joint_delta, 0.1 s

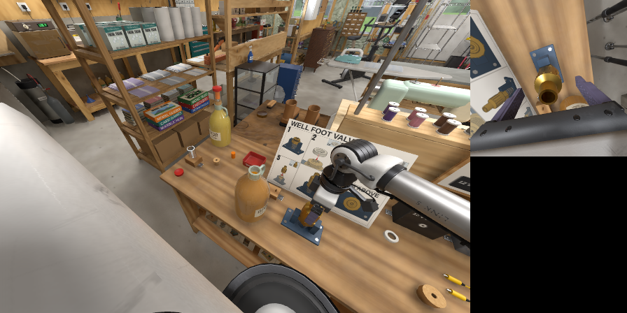R joints 74 108 -84 133 -72 83 154, 582 -32 149, -1 0 -100, -100 10 1, 102. Torso joints 596. Base. Camera 238 45 611, 60 40 -70, 56 -83 0

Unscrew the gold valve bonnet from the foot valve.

R495500469504480476573473 B500500500
